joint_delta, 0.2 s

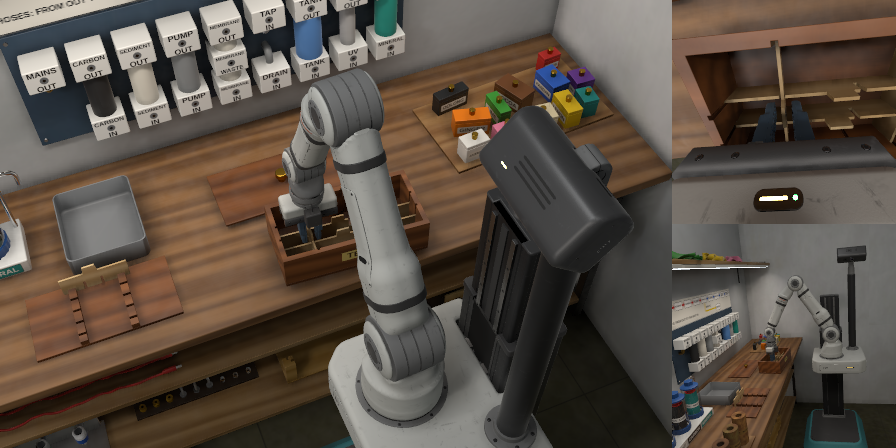R joints 88 26 127 0 27 7, 77 -410 59, 0 1 -100, -100 8 0, 19. Torso joints 442. Base. Camera 404 638 1463, -21 -59 -78, -92 38 -3

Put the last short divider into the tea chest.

R500476498500526500500 B500500500
